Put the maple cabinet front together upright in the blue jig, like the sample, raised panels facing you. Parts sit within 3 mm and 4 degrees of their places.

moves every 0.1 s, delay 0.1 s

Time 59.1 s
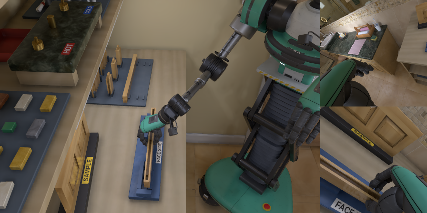C544 R491727436499600503400499505015t515530624i524560626m506560625r491538559l479539554e557689507 L588639376501600500570499571096t515512623i521394624m504394625r487393622l472396602e672640379

R495499500500501501500
R495500500
R498502500501501500500
R500504500502500500500
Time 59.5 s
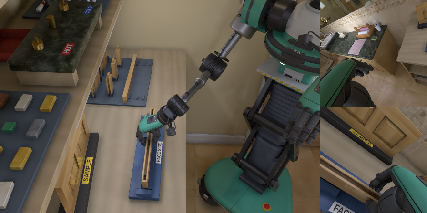C544 R489727436498600503400498506015t515530624i524560626m506560625r491538559l479539554e557688506 L588639376501600500570499571096t515512623i521394624m504394625r487393622l472396602e672640379

R500505499
R499504499
R500504498
R500504499
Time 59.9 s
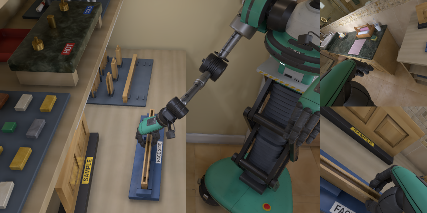C544 R489729435498600505400498506015t515530624i524560626m506560625r491538559l479539554e557688505 L588639376501600500570499571096t515512623i521394624m504394625r487393622l472396602e672640379

R500503499499500501500
R500503500498500501500
R500504501498500500500
R500504502497500500500
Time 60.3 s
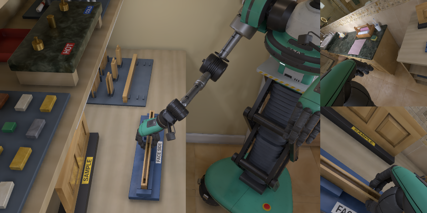C544 R489731435497600503400497506015t515530624i524560626m506560625r491538559l479539554e557688506 L588639376501600500570499571096t515512623i521394624m504394625r487393622l472396602e672640379

R500504502
R500504502
R500503501499500500500
R500502501
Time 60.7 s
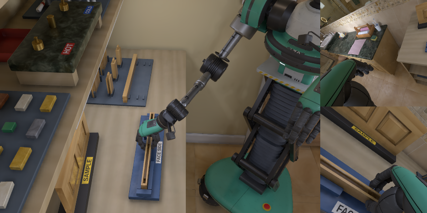C544 R489733436497600501400497506015t515530624i524560626m506560625r491538559l479539554e558689507 L588639376501600500570499571096t515512623i521394624m504394625r487393622l472396602e672640379

R500502500
hold
hold
hold
Rt502518495i498490497m500492497l500499500
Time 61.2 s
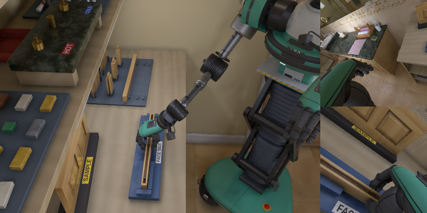C544 R489734436497600500400497506014t515530624i524559626m506560625r491538559l479538554e558689507 L588639376501600500570499571096t515512623i521394624m504394625r487393622l472396602e672640379

Rt501507498i499496499m500497499l500499500
Rt500499500i500501500m500501500l500501500
Rt500499500i500501500m500501500l500501500
Rt500499500i500502500m500502500
R500498500t500498500i500502500m500502500
R500484502t500495500i500506500m500506500r500500501l501500501
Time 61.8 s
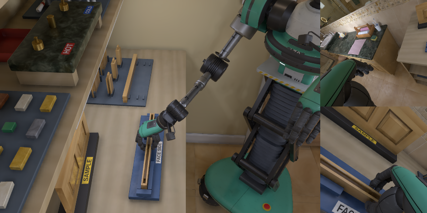C544 R489734436497600500400497506019t515528624i524562626m506562625r490538559l479539554e558689507 L588639376501600500570499571096t515512623i521394624m504394625r487393622l472396602e672640379

R498471506t500490500i500512500m500511500r500501503l500500503
R493468522498500500500t500493500m500510500
R487473538497500500500r500502505l500500503
R482481551496500500500l500501503
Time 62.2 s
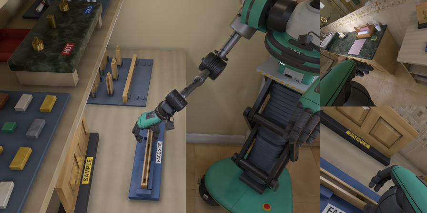C544 R487724441497600498400497506038t515520624i524573626m506572625r490539562l478539556e557689510 L588639375501600500570499571096t515512623i521394624m504394625r487393622l472396602e672640379

R480485554496500500500l501500502
R480488555496500500500l501500502
R480487554496500500500r500500501e497499542
R481487554496500500500l500500501
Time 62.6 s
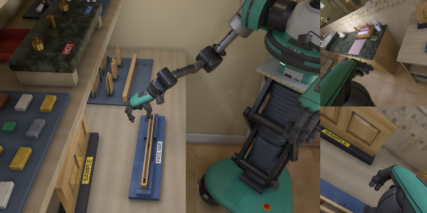C544 R479717462497600493400497506040t515519624i524574626m506574625r491540565l479539559e556692527 L588639376501600500570499571096t515512623i521394624m504394625r487393622l472396602e672640379

R480487554496500500500t500501500
R481488554496500500500
R480487554496500500500
R481487554496501500500
